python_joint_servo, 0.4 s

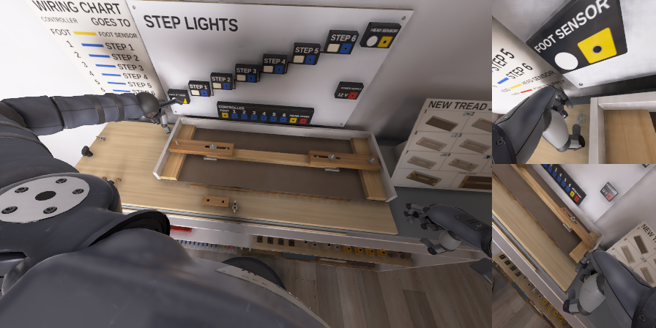R joints 63 90 -80 130 73 -40 9, 405 -302 992, 0 0 -100, 82 57 0, 22, tips 17 21 107, 17 72 108, 6 44 74, -10 40 66, -21 39 59. L joints 61 83 -88 93 43 -53 84, 478 585 909, 0 0 -100, -64 -77 0, 21, tips 16 -21 106, 17 -72 108, 6 -43 74, -10 -40 66, -22 -39 59. Torso joints 769. Base. Head 26 56. Camera 114 31 1468, 50 25 -83, 44 -90 0
right.servo_j([1.092, 1.573, -1.399, 2.263, 1.271, -0.696, 0.158])
right.gripper.move(0.022)
right.move_thumb(0.017, 0.021, 0.107)
right.move_index(0.017, 0.072, 0.108)
right.move_middle(0.006, 0.044, 0.074)
right.move_ring(-0.010, 0.040, 0.066)
right.move_little(-0.021, 0.039, 0.059)
left.servo_j([1.073, 1.450, -1.533, 1.629, 0.752, -0.918, 1.467])
left.gripper.move(0.021)
left.move_thumb(0.016, -0.021, 0.106)
left.move_index(0.017, -0.072, 0.108)
left.move_middle(0.006, -0.043, 0.074)
left.move_ring(-0.010, -0.040, 0.066)
left.move_little(-0.022, -0.039, 0.059)
torso.move(0.769)
base.move(0.000, 0.000, 0.000)
head.move(0.455, 0.977)

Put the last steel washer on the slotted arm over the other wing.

right.servo_j([1.091, 1.573, -1.400, 2.264, 1.269, -0.695, 0.159])
right.move_thumb(0.016, 0.021, 0.107)
right.move_little(-0.022, 0.039, 0.059)
left.servo_j([1.134, 1.425, -1.655, 1.600, 0.723, -0.873, 1.522])
left.move_thumb(0.016, -0.021, 0.107)
left.move_little(-0.022, -0.040, 0.059)
head.move(0.452, 0.978)
